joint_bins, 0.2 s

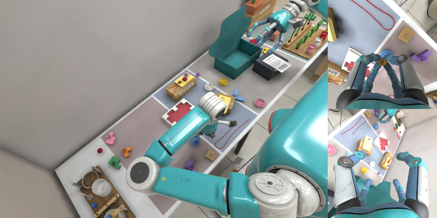R joints 39 67 -3 127 109 -76 58, 376 -208 298, 23 74 -63, 96 -7 27, 89, tips 0 -54 123, 48 0 123, 0 48 123, -48 0 123. L joints 64 47 -57 134 -105 100 -96, 329 149 102, 11 -4 -99, -98 16 -12, 14, tips 0 15 123, 14 0 123, 0 -13 123, -14 0 123. Torso joints 455. Base. Camera 110 453 822, 48 -30 -82, -67 -74 -12

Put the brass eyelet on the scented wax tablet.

175 129 96 122 118 109 148 146 128 132 128 123 128 128 128 123 128 133 128 128 144 115 123 109 130 124 152 0 128 128 128 128 128 128 128 128 128 128 128 128 128 128 128 128
